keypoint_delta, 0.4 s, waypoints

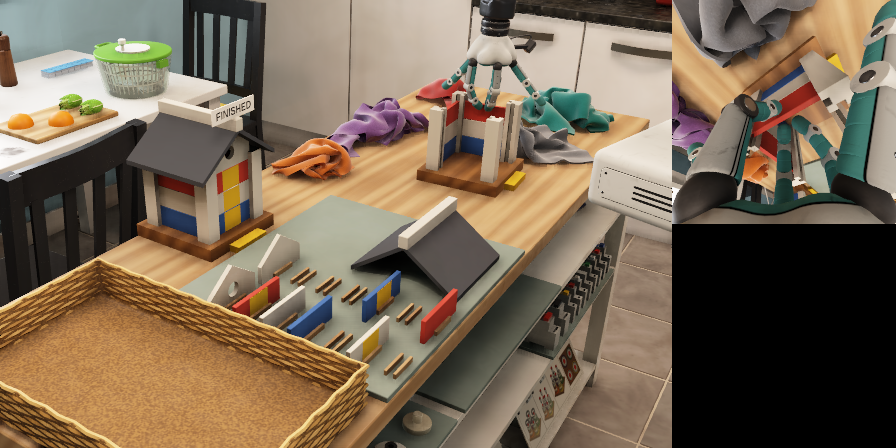R 336 546 1684, -2 100 -3, -49 -4 -87, 20, tips 0 -18 147, 111 -36 131, 11 15 147, -11 15 147, -111 -36 131. Base. Camera 696, 1 45 89, 100 -1 0

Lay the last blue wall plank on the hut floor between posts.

R481470462504500502493500498t500498500i502499499m501501500r499501500l497499497 B500500500
